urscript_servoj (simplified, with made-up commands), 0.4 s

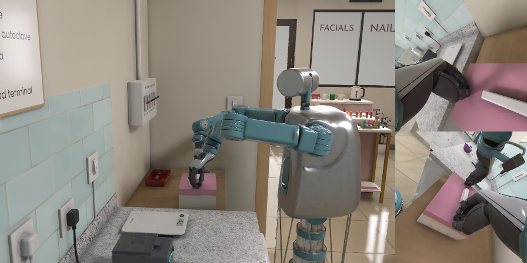R joints 96 36 -97 87 114 -54 -44, 513 -96 982, 0 -1 -100, 9 100 -1, 18, tips 16 31 123, 21 64 124, 4 64 125. L joints 107 9 -111 93 75 -98 138, 505 84 982, 0 0 -100, -58 -82 0, 17, tips 16 -30 124, 22 -62 125, 5 -63 125. Torso joints 320. Base. Camera 369 1535 1508, 9 -98 -20, -100 -10 1
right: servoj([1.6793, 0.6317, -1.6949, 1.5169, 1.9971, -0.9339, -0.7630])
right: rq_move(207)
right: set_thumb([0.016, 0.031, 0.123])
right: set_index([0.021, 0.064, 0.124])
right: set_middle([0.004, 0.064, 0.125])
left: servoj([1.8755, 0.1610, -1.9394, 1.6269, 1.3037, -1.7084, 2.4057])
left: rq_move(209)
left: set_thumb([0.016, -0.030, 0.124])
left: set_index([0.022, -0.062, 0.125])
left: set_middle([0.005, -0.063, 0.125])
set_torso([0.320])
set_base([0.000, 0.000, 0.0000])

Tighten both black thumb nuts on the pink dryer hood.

right: servoj([1.8994, 0.6627, -1.9892, 1.8097, 1.4494, -0.6366, 0.3524])
right: rq_move(246)
right: set_thumb([0.017, 0.048, 0.117])
right: set_index([0.020, 0.053, 0.121])
right: set_middle([0.004, 0.058, 0.122])
left: servoj([1.9423, 0.3400, -2.0003, 1.8936, 1.0775, -1.4074, 2.0151])
left: rq_move(249)
left: set_thumb([0.017, -0.053, 0.116])
left: set_index([0.021, -0.048, 0.120])
left: set_middle([0.004, -0.056, 0.122])
set_base([0.000, 0.000, 0.0001])
